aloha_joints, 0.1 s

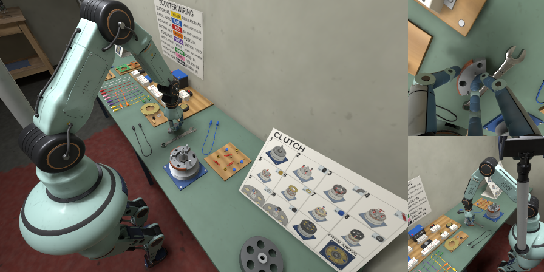R joints -16 36 112 -5 25 106, 424 132 35, 0 0 -100, 9 -100 0, 18, tips 0 -40 146, 5 0 147, -5 0 148. Torso joints 289. Base. Camera 109 -535 736, 41 55 -73, 79 -61 -2
[-0.287, 0.635, 1.956, -0.089, 0.431, 1.851, 0.12, 0.000, -0.040, 0.146, 0.005, 0.000, 0.147, -0.005, 0.000, 0.148, 0.289, 0.000, 0.000, 0.000]

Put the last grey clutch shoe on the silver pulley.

[-0.267, 0.603, 1.982, -0.081, 0.436, 1.676, 0.16, 0.000, -0.030, 0.144, -0.011, -0.006, 0.137, 0.013, -0.007, 0.137, 0.289, 0.000, 0.000, 0.000]
